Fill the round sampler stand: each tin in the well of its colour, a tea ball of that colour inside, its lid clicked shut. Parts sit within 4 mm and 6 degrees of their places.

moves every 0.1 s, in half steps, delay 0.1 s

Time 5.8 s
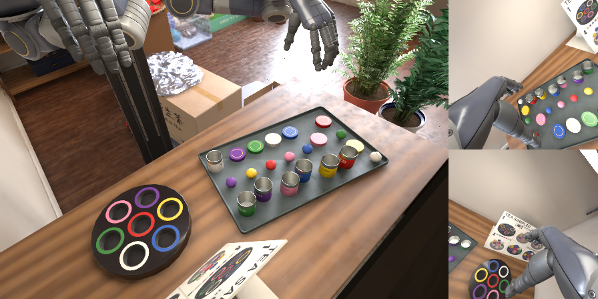C546 R459538343499600500548500413096t515488623i521606624m504606625r487607622l472604602e444552402 L544580402499600500451499587096t515512623i521394624m504394625r487393622l472396602e539578485

hold
hold
hold
hold
hold
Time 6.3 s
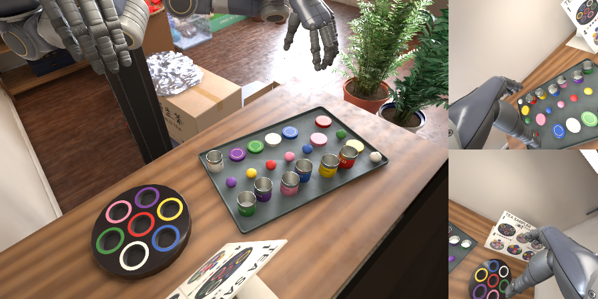C546 R459538343499600500549500413096t515488623i521606624m504606625r487607622l472604602e444552403 L544580402499600500451499587096t515512623i521394624m504394625r487393622l472396602e538578485

hold
hold
Li499500500m500504500
Li498500500m500524497r500516501l500505502
Li496500500m501551480r500544493l502529507
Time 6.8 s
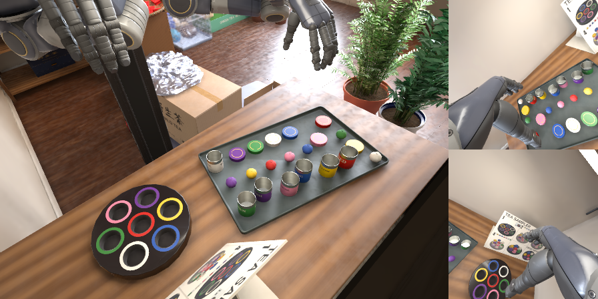C546 R459538343500600500548500413096t515488623i521606624m504606625r487607622l472604602e444552403 L544580402499600500451500587096t515512623i521394624m504394625r487393622l472396602e538578485

Li495500500m502556456r502563465l506558492
Lm502536456r503550448l507560464
Lm501514472r502522456l505535455
Lr501504479l501509465
Lm500501495
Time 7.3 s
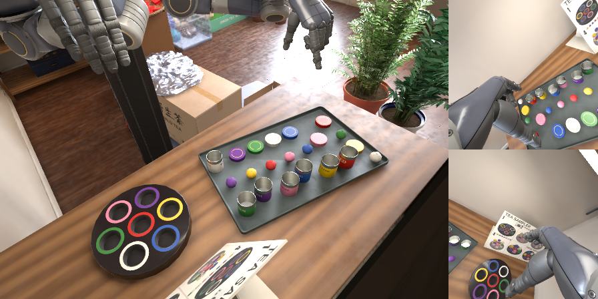C546 R459538343500600500548500413096t515488623i521606624m504606625r487607622l472604602e444552403 L544580402499600500451500587072t515512623i515396624m506455580r490460575l479462575e538578485

L496500501t500498501i500502501r500500495l501500494
L480510496500504500500t500490501i500511501
L461526487500508500500t500489501i500512501
L439540477499512498500t500486501i500512500
L422552471498516499500i500503500
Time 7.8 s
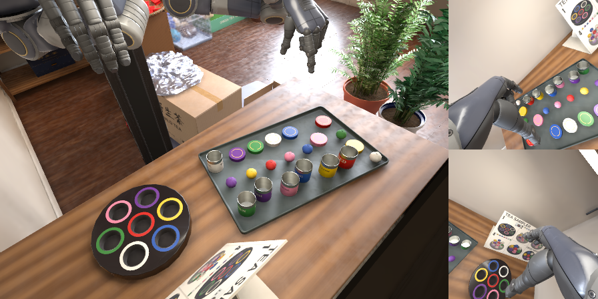C546 R459538344500600500548500413096t515488623i521606624m504606625r487607622l472604602e444552403 L540583401499600500454499589060t515506624i515406626m506456575r490460566l479461560e538580484

L414558469498518501500t500495499i500504500e490538482
L414558469498518501500t500498498e490534480
L414558469498518499500t499500500i500507500m500500499e488536474
L414560469499518498500t500499500i500501500e487536470
L413560468500518500500t500493500i500506500e486534467
